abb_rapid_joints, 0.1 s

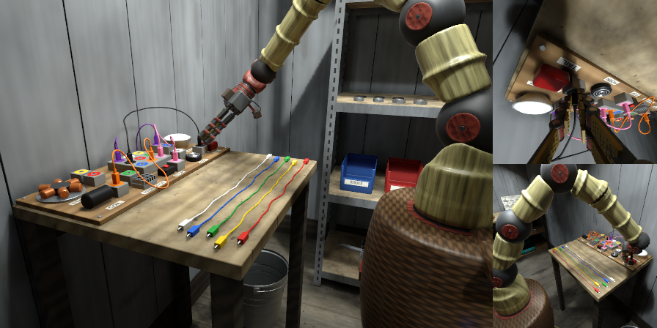R joints 28 30 8 97 64 47 -115, 714 -152 69, 53 47 -71, -65 76 2, 11. Torso joints 79. Base. Camera 191 737 310, 37 -87 -31, -92 -39 0
MoveAbsJ [27.7,29.9,8.4,97.1,64.1,47.0,-114.6], vmax, fine, tool0;
g_MoveTo 10.6;
Set_torso [79.1];
Set_base [0.0,0.0,0.0];

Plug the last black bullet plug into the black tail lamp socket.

MoveAbsJ [27.7,29.8,8.3,97.1,64.0,47.1,-114.5], vmax, fine, tool0;
g_MoveTo 21.8;
Set_base [-0.2,0.0,0.0];
